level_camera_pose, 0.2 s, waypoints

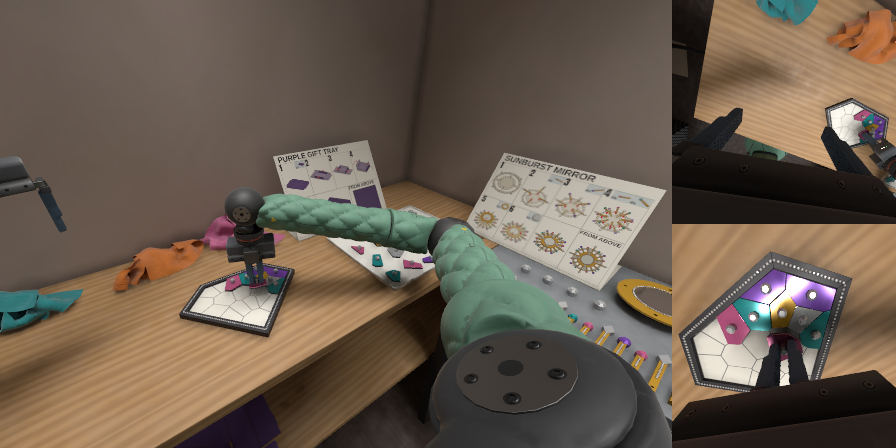R -206 500 594, 0 100 -1, 98 1 21, 11. L -531 256 403, 0 100 0, 67 0 74, 110. Base. Camera 550, 0 49 87, 100 -1 0
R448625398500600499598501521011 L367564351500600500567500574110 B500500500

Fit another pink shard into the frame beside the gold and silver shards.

R448627398500600499598501521000
